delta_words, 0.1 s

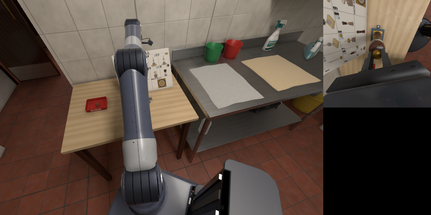R -138 464 724, 0 100 1, 65 1 -76, 25. Camera 745, 0 75 66, 100 0 0

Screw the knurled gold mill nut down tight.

R right 0 cw 27 close 25
